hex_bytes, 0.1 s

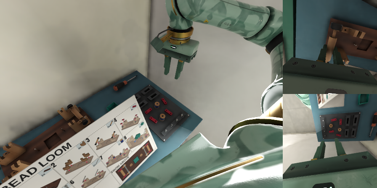R 110 295 341, 4 100 -6, -78 7 62, 32. L -524 507 66, 1 100 -1, 66 0 75, 21. Base. Head -31 50. Camera 609, 0 77 64, 100 0 0

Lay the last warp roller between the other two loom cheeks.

800800800800800800B5E81C8348587E37FA7E9FFF800800800800800
